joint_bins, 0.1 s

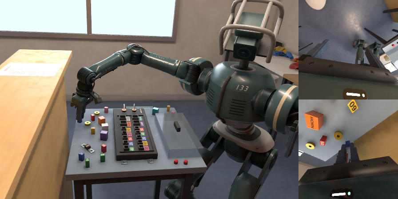R joints 114 54 -125 73 -84 78 -103, 546 -457 51, 9 -19 -98, 88 48 -1, 13. L joints -11 126 26 91 126 -99 16, 392 408 261, 0 0 -100, 0 -100 0, 110. Torso joints 254. Base. Camera 1020 497 620, -62 -66 -41, -75 66 6

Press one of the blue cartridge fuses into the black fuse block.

129 125 128 126 129 134 143 0 128 128 128 128 128 128 128 255 128 128 128 128
